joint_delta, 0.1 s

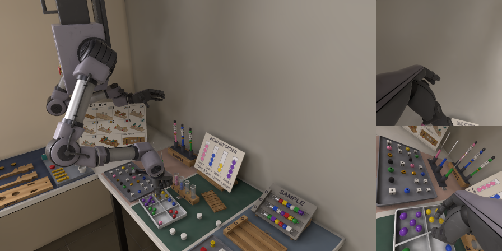R joints -39 21 117 40 -55 -54, 195 -295 806, -6 -12 -99, 60 79 -13, 9, tips 15 29 124, 22 63 125, 5 43 74, -11 40 66, -27 38 60. L joints -37 6 140 77 -29 -4, 344 108 1104, 40 -89 -22, -88 -30 -37, 96, tips 15 12 123, 26 -105 124, 5 -106 125, -16 -106 121, -40 -102 103. Torso joints 585. Base. Camera -98 -1221 1560, 39 82 -41, 90 -44 -3

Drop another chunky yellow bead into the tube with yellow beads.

R507523479600526436501t500500500i500500500m500500500r500501499l500500500 L500501500500500501500t500500500r500500500 B500500500
